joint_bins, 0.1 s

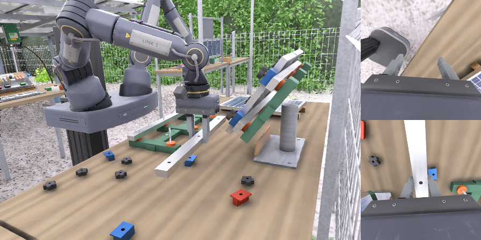R joints 22 57 35 70 -54 70 -70, 593 -244 98, 0 0 -100, -100 -7 0, 30. L joints 44 8 -13 125 -17 31 -104, 216 459 103, 1 1 -100, 87 49 1, 80. Torso joints 578. Base. Camera 910 -874 362, -49 82 -29, 87 50 -5

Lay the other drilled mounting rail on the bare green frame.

120 124 127 139 129 125 145 0 128 128 128 128 128 128 128 185 128 128 128 128
